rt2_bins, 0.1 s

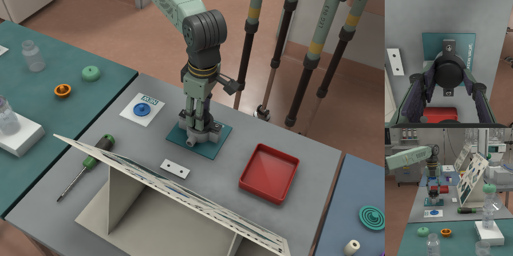R 670 157 80, 0 0 -100, -94 -33 0, 48. Camera 1087 562 734, -44 -46 -77, -74 68 2

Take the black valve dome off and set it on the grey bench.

0 128 128 128 128 128 128 173
